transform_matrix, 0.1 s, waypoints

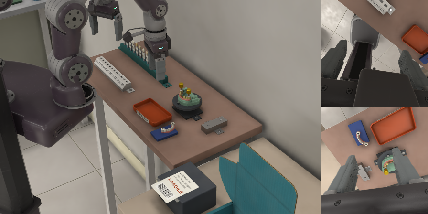R 317 -321 219, -1 1 -100, 65 76 0, 61. L 409 -62 254, 0 0 -100, 0 -100 0, 94. Base. Camera -865 -1059 1061, 69 43 -58, 50 -86 -4
right matrix: -0.759 0.651 -0.010 0.317 0.651 0.759 0.005 -0.321 0.011 -0.002 -1.000 0.219; gripper: 0.061
left matrix: 1.000 0.000 -0.001 0.409 0.000 -1.000 0.001 -0.062 -0.001 -0.001 -1.000 0.254; gripper: 0.094
base: 0.000 0.000 0.000

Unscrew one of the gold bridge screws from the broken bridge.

right matrix: -0.357 0.934 -0.002 0.336 0.934 0.357 -0.001 -0.333 0.000 -0.002 -1.000 0.206; gripper: 0.053
left matrix: 1.000 0.000 -0.001 0.410 0.000 -1.000 0.001 -0.062 -0.001 -0.001 -1.000 0.253
base: 0.000 0.000 -0.001
